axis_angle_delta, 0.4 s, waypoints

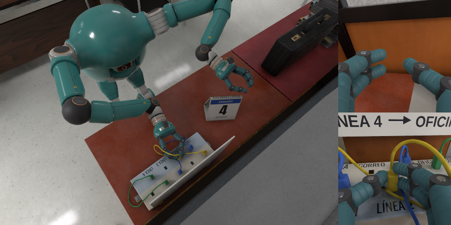R 683 -32 71, 99 -8 -12, -7 -99 7, 6, tips 0 -16 145, 12 5 145, -12 8 147. L 612 357 163, 95 28 -14, 26 -95 -15, 22, tips 0 20 145, 12 -19 146, -12 -19 147. Base. Camera 839 -189 844, -38 27 -89, 54 84 2

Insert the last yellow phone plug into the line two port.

right position: 0.1 0.0 -0.2; rotation: -0.19 0.97 0.17 1.0; gripper: 2.1; thumb: 0.0 -0.5 0.1; index: 0.0 1.4 0.2; middle: 0.0 1.1 0.0
left position: 0.1 0.0 0.0; rotation: -0.24 0.97 0.04 0.1; thumb: 0.0 0.1 0.0; index: 0.0 -0.1 0.0; middle: 0.0 -0.1 0.0
base: 0.0 0.0 0.0
